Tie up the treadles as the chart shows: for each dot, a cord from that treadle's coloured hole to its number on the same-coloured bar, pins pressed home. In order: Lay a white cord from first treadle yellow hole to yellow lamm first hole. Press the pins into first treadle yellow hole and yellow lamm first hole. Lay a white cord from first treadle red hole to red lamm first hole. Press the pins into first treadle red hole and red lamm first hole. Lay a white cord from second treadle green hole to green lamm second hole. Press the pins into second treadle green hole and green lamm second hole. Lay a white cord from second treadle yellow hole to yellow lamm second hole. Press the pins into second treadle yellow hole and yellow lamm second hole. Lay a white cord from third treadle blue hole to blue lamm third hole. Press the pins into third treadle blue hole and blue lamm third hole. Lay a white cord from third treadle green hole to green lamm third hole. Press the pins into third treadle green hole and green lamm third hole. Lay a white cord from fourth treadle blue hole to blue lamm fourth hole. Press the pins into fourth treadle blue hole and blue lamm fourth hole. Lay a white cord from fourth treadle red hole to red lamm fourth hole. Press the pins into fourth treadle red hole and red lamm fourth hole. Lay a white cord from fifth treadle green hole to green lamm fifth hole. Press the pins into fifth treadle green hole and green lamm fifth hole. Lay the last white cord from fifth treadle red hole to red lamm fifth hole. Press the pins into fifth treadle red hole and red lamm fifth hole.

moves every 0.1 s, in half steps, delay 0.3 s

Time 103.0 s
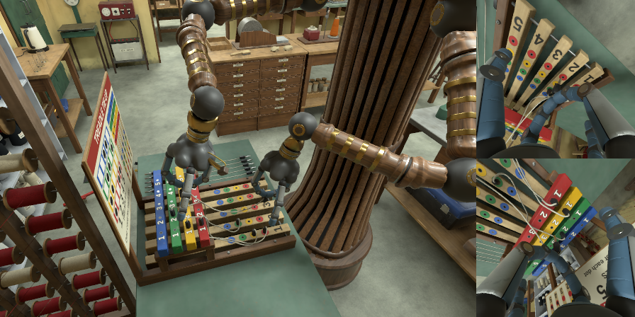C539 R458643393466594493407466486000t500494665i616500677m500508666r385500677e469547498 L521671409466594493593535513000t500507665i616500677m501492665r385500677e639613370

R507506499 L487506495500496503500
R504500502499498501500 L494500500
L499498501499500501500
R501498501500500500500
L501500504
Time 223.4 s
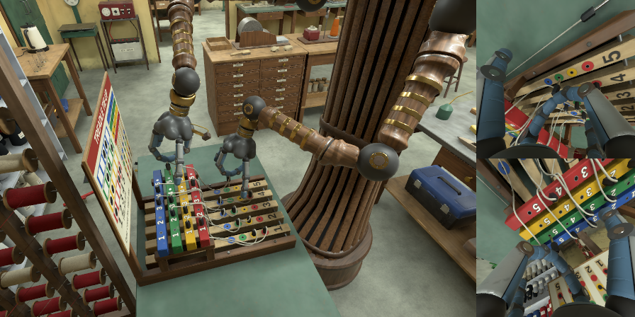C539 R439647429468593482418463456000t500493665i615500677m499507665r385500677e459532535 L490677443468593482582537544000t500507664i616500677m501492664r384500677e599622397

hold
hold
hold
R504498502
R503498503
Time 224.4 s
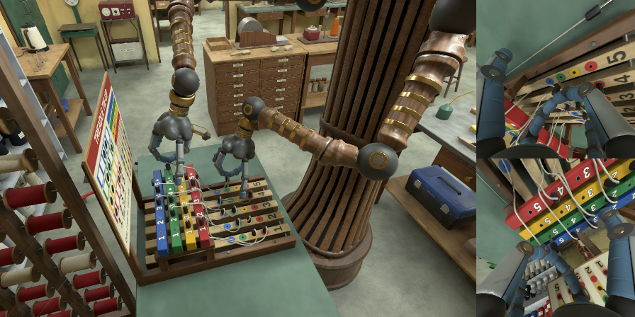C539 R438647429468593481419463455000t500493665i615500677m499507665r385500677e459533535 L489677443467593482581538544000t500507664i616500677m501492664r384500677e599622398

hold
hold
hold
hold
hold
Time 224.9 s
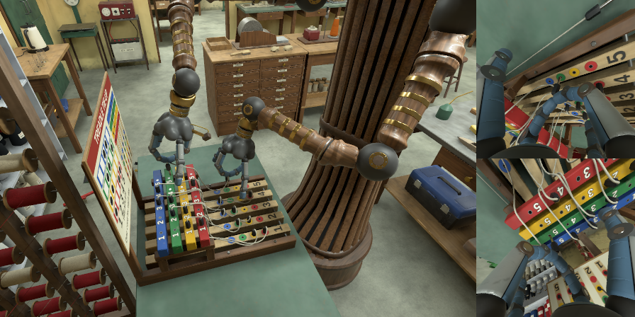C539 R438647429467593482419463455000t500493665i615500677m499507665r385500677e459533535 L489677443467593482581538544000t500507664i616500677m501492664r384500677e599622398

hold
hold
hold
hold
hold
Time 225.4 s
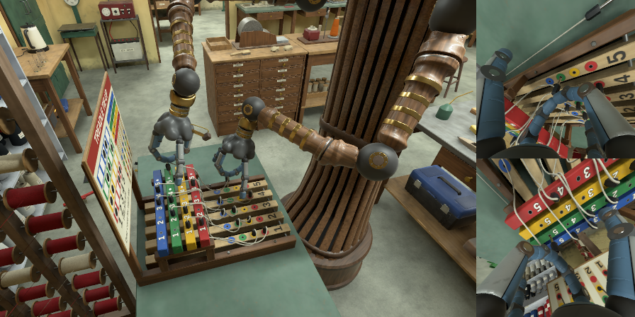C539 R438647429467593482419463455000t500493665i615500677m499507665r385500677e459533535 L489677443467593482581538544000t500507664i616500677m501492664r384500677e599622398

hold
hold
hold
hold
hold
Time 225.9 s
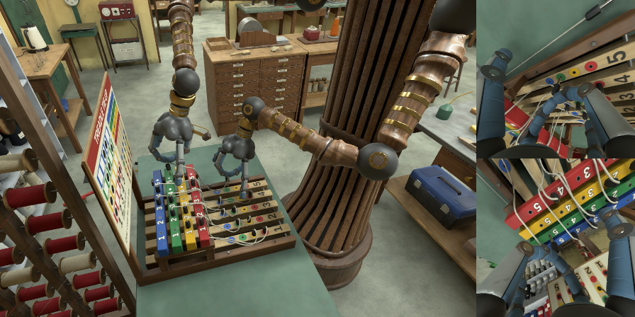C539 R438647429467593482419463455000t500493665i615500677m499507665r385500677e459533535 L489677443467593482581538544000t500507664i616500677m501492664r384500677e599622398

hold
hold
R501500501 L501502499
R500504503e500506494 L502506496
R500508503e500508494 L502508496
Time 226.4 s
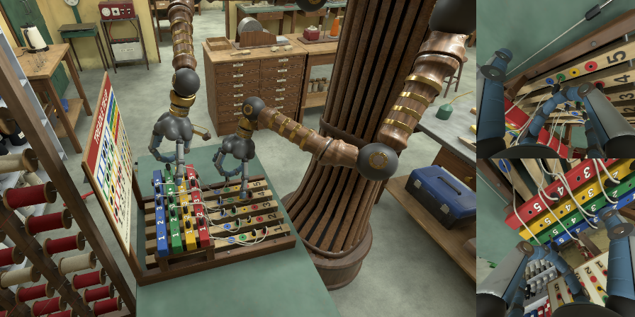C539 R438647429467593482419463455000t500493665i615500677m499507665r385500677e459533535 L489677443467593482581538544000t500507664i616500677m501492664r384500677e599622398

R499510501e500510494 L500508494
R496510501e500510494 L499510493
R494508500 L497510491
R494508500 L497510491
R496508498 L499508493
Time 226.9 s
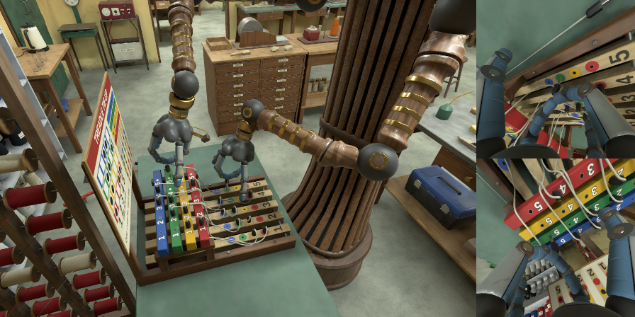C539 R437650430467593482419463455000t500493665i615500677m499507665r385500677e459533534 L489679441467593482581538544000t500507664i616500677m501492664r384500677e600623398

R503508500 L506506500
R511506500 L508506506
R511504500t500515487m501477482
Rt500516486i501500500m501477481r499500500 L503500503
hold
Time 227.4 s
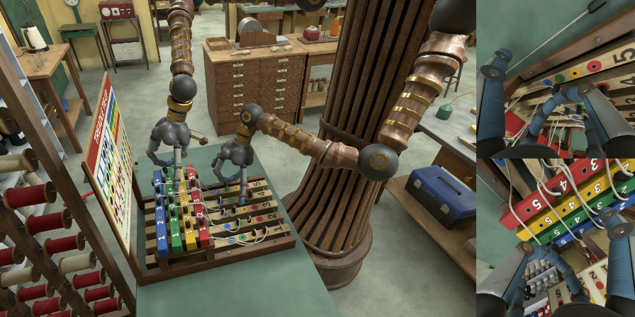C539 R436652430467593482419463455000t500493665i615500677m499508665r385500677e459535534 L488682440467593482581538544000t500507664i616500677m501492664r384500677e600623398

hold
Rr501500500
hold
R503496503
R504486502
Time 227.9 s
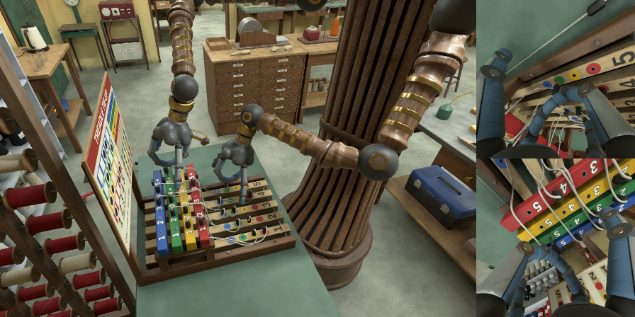C539 R437652429467593482419463455000t500493665i616500677m499508665r384500677e459536534 L489683441467593482581538544000t500507664i616500677m501492664r384500677e600624399

R506476500i499500501
R510468499t500514487m501479483e502480496
R516476499t500515487
R517488498m501478482
R510496499
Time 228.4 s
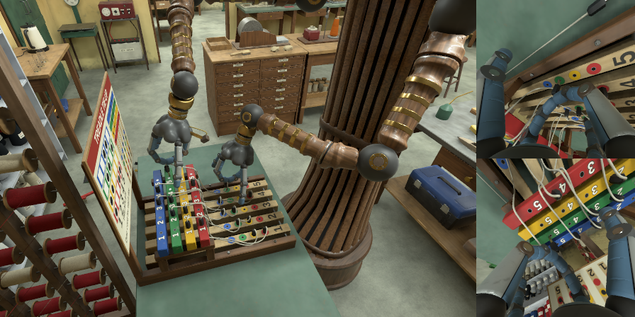C539 R437649430467593482419463455000t500493665i616500677m499507666r385500677e459534535 L488683441467593482581538544000t500507664i616500677m501492664r384500677e600624399

Rm501477481
Rt500516486
hold
Rm501476480
hold
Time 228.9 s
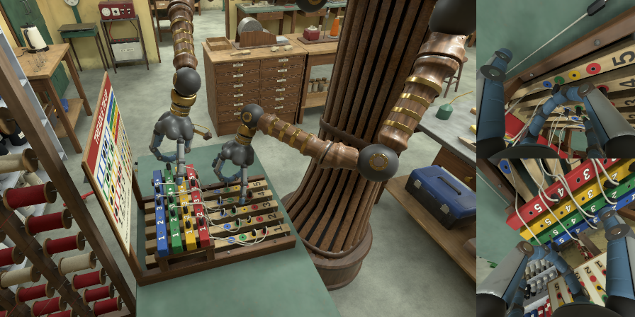C539 R439647429467593482419463455000t500493666i615500678m499507666r385500677e459532534 L489683441467593482581538544000t500507664i616500677m501492664r384500677e600624399

hold
hold
hold
hold
hold
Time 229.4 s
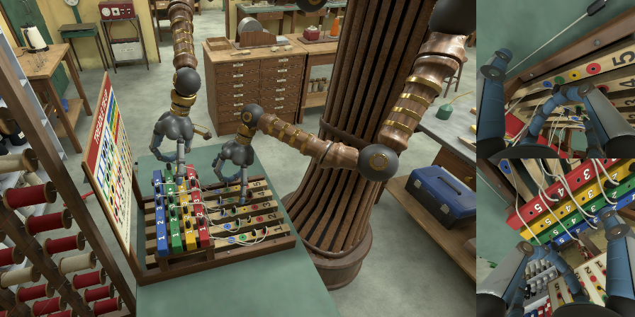C539 R439647429467593482419463455000t500493666i615500678m499507666r385500677e459532534 L489683441467593482581538544000t500507664i616500677m501492664r384500677e600624399

hold
hold
hold
hold
hold
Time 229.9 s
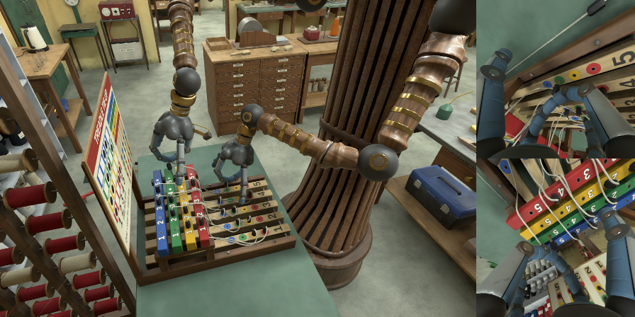C539 R439647429467593482419463455000t500493666i615500678m499507666r385500677e459532534 L489683441467593482581538544000t500507664i616500677m501492664r384500677e600624399

hold
hold
hold
hold
hold
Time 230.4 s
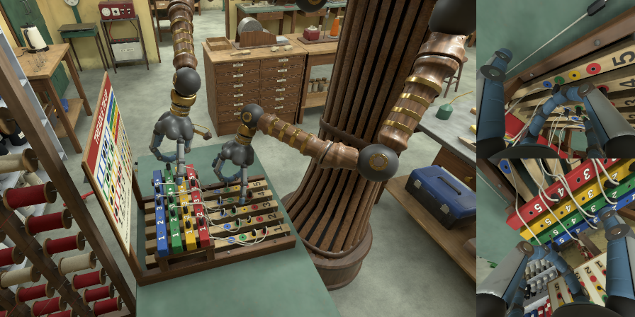C539 R439647429467593482419463455000t500493666i615500678m499507666r385500677e459532534 L489683441467593482581538544000t500507664i616500677m501492664r384500677e600624399

hold
hold
hold
hold
hold
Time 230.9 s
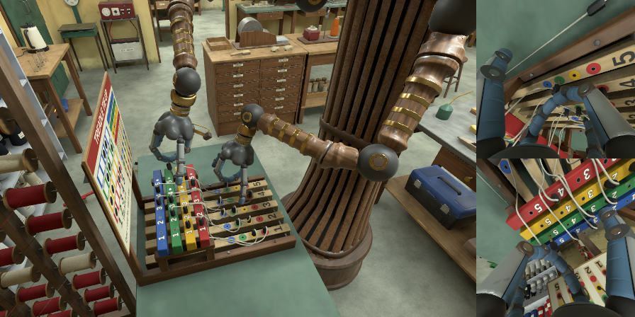C539 R439647429467593482419463455000t500493666i615500678m499507666r385500677e459532534 L489683441467593482581538544000t500507664i616500677m501492664r384500677e600624399

hold
hold
hold
hold
hold
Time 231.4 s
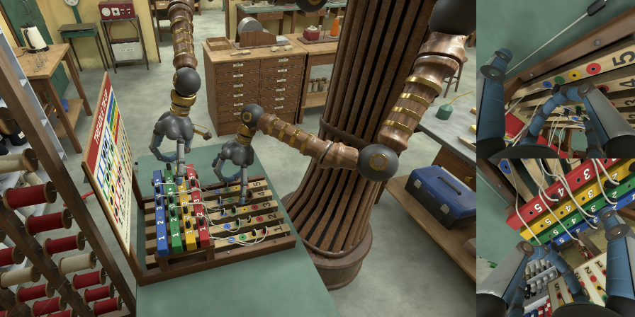C539 R439647429467593482419463455000t500493666i615500678m499507666r385500677e459532534 L489683441467593482581538544000t500507664i616500677m501492664r384500677e600624399

hold
hold
hold
hold
hold
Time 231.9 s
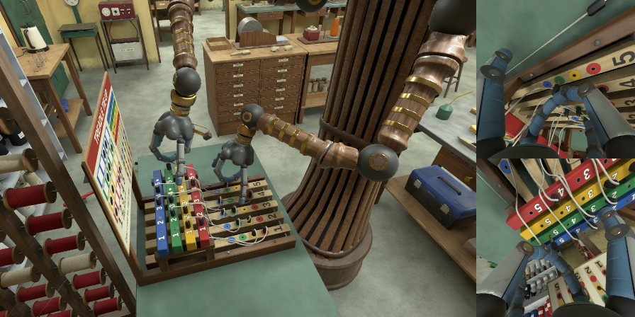C539 R439647429467593482419463455000t500493666i615500678m499507666r385500677e459532534 L489683441467593482581538544000t500507664i616500677m501492664r384500677e600624399

hold
hold
hold
hold
hold
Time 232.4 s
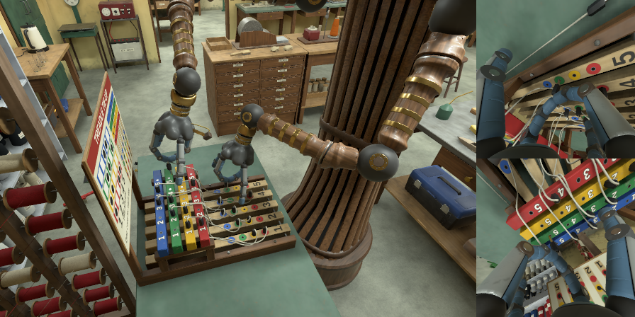C539 R439647429467593482419463455000t500493666i615500678m499507666r385500677e459532534 L489683441467593482581538544000t500507664i616500677m501492664r384500677e600624399

hold
hold
hold
hold
hold
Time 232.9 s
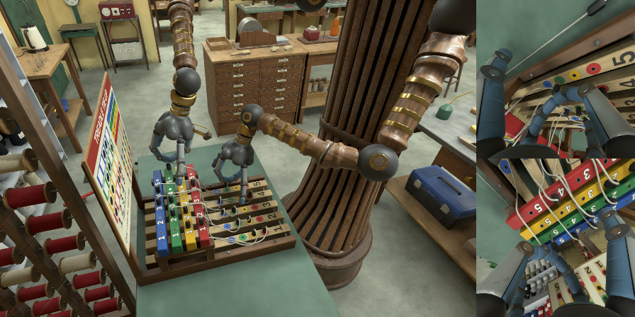C539 R439647429467593482419463455000t500493666i615500678m499507666r385500677e459532534 L489683441467593482581538544000t500507664i616500677m501492664r384500677e600624399

hold
hold
hold
hold
hold
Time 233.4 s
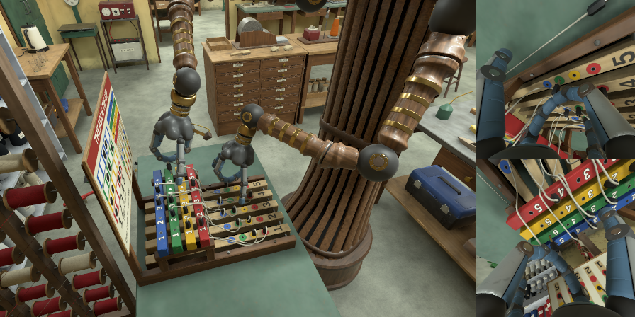C539 R439647429467593482419463455000t500493666i615500678m499507666r385500677e459532534 L489683441467593482581538544000t500507664i616500677m501492664r384500677e600624399

hold
hold
hold
hold
hold
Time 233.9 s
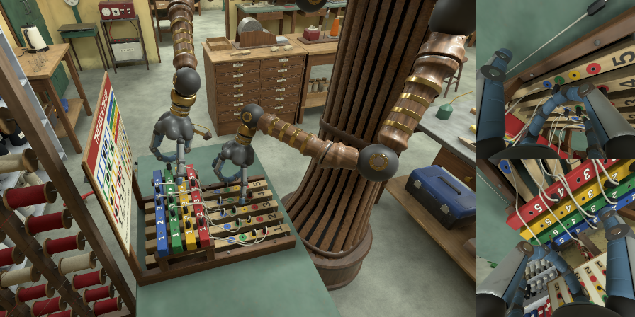C539 R439647429467593482419463455000t500493666i615500678m499507666r385500677e459532534 L489683441467593482581538544000t500507664i616500677m501492664r384500677e600624399

R503502500
R501506499
R499508499
R497510500
R497510500
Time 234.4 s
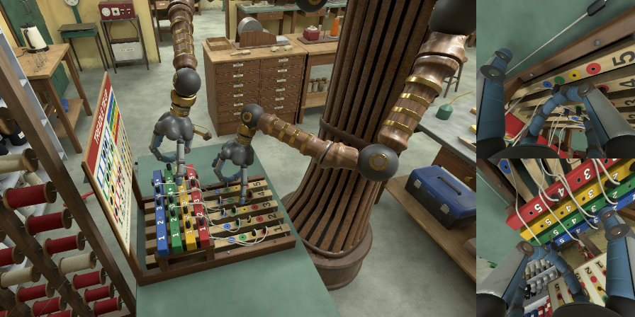C539 R439647429468593482419463455000t500493666i615500678m499507666r385500677e459532534 L489683441467593482581538544000t500507664i616500677m501492664r384500677e600624399

R494508500
R494508500
R496510501
R501508501
R507506502
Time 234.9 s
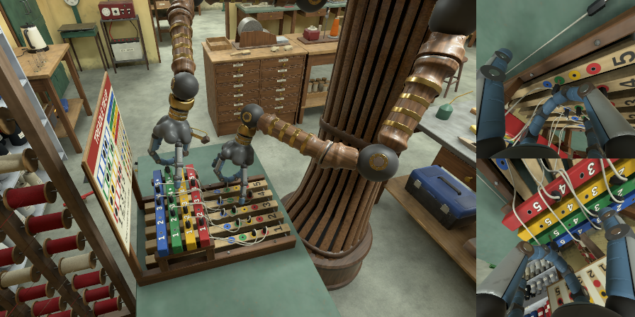C539 R437650429468593482419463455000t500493666i615500678m499507666r385500677e459534534 L489683441467593482581538544000t500507664i616500677m501492664r384500677e600624399

Rt500514487m501480483
Rt500512490i503500498m501484487r497500499
Rt500509492i507500496m501488491r493500497
Rt500507494i512500494m501491494r488500494
Ri513500493r487500493
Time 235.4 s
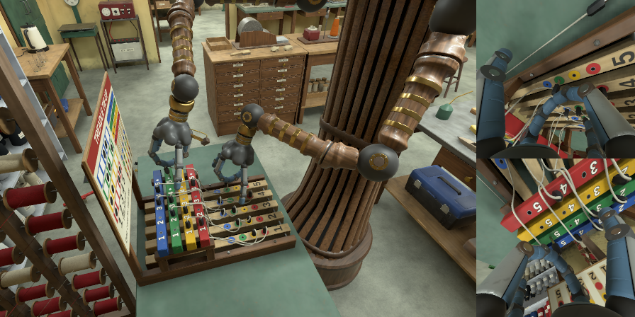C539 R437652429467593482419463455000t500493666i615500678m499507666r385500677e459536534 L489683441467593482581538544000t500507664i616500677m501492664r384500677e600624399

R504498502i512500493r488500493
R504488502i509500494r491500495e502490493
R506476500r494500496 Le496494498
R510468499
R513474499t500508494i501500500m501489493r500500499
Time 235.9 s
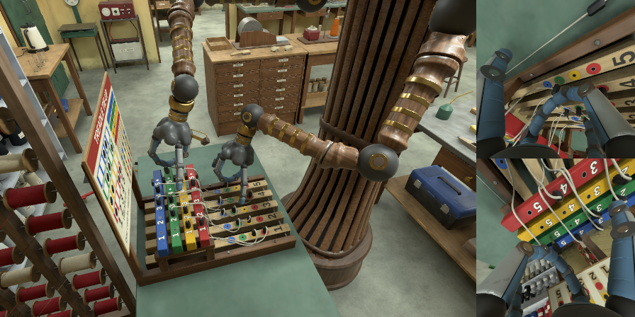C539 R437652430468593482419463455000t500493666i631500669m499507666r369500669e459536534 L489683441467593482581538544000t500507664i616500677m501492664r384500677e600624399

R516490499t500509493i499500501m501488492r501500501
R511494497i497500502m501488491r502500502
Rt500510492i498500501m501487490r503500502
Rt500510491i497500502m501486489r504500502
Rt500511491i497500502
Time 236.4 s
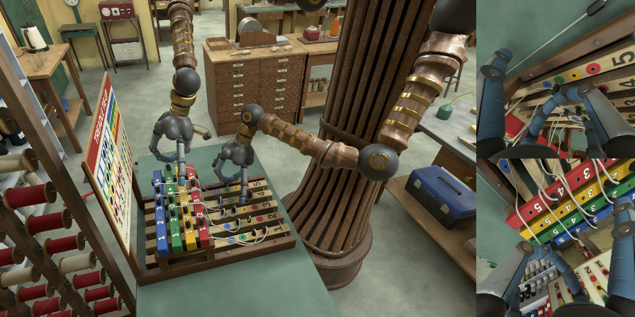C539 R439647429467593482419463455000t500493666i634500667m499507666r365500667e459531534 L489683441467593482581538544000t500507664i616500677m501492664r384500677e600624399

Rt500511490i496500502m501485488r503500502
Rt500512490i496500502m501484487r503500502
Ri497500502m501483487r504500502
Rt500513489i497500502m501482486r504500502
Ri497500502m501482485r503500502
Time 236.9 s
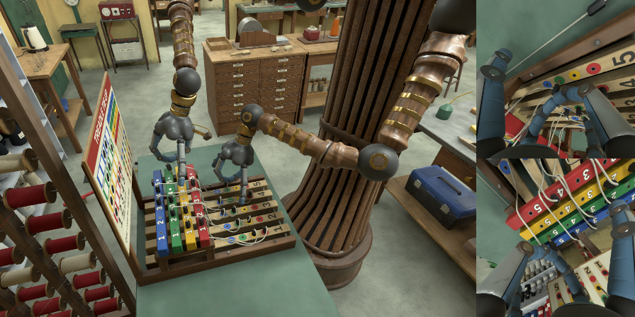C539 R439647429467593482419463455000t500493666i629500670m499507666r370500670e459531534 L489683441467593482581538544000t500507664i616500677m501492664r384500677e600623399

Rt500514488i496500502m501481484r503500502
Ri496500502m501480484r503500502
Rt500515487i496500502m501479483r504500502
Ri497500502m501479482r504500502
Rt500516486i497500502m501478481r504500502
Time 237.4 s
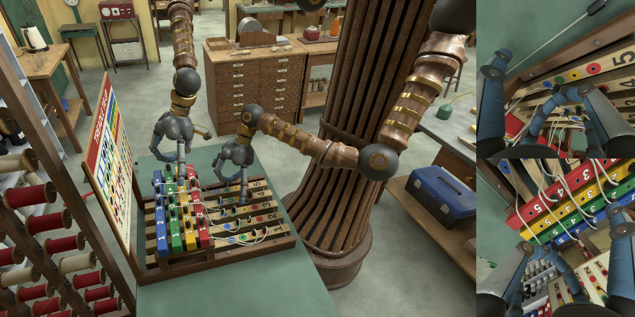C539 R439647429467593482419463455000t500493666i624500673m499507666r376500673e459531534 L489683441467593482581538544000t500507664i616500677m501492664r384500677e600623399

Ri496500502r504500502
Rt500516485i496500502m501477480
Rr503500502
Ri497500501r503500501
hold
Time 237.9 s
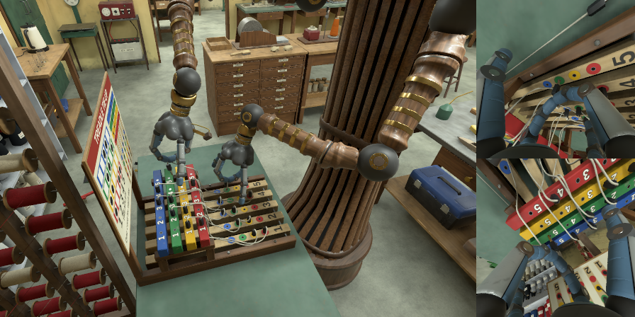C539 R439647429467593482419463455000t500493666i619500676m499507666r381500675e459531534 L489683441467593482581538544000t500507664i616500677m501492664r384500677e600623399

hold
hold
hold
hold
hold
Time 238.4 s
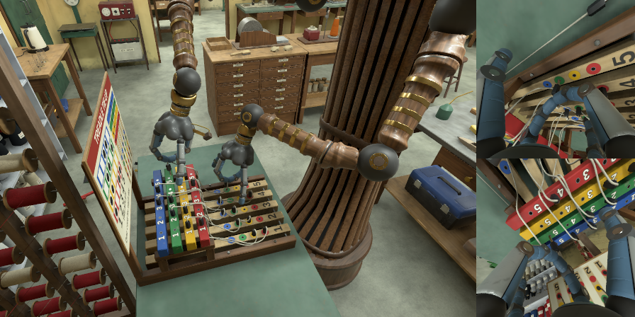C539 R439647429467593482419463455000t500493666i616500677m499507666r385500677e459531534 L489683441467593482581538544000t500507664i616500677m501492664r384500677e600623399

hold
hold
hold
hold
hold
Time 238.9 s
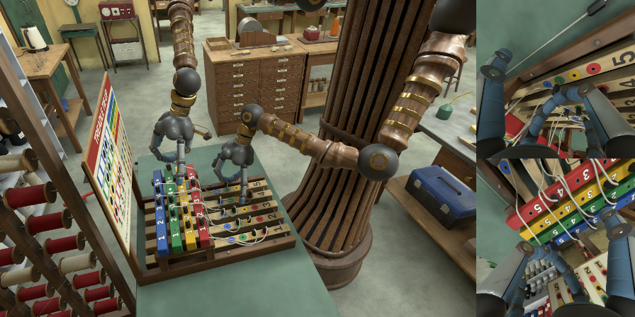C539 R439647429467593482419463455000t500493666i616500677m499507666r384500677e459531534 L489683441467593482581538544000t500507664i616500677m501492664r384500677e600623399

hold
hold
hold
hold
hold
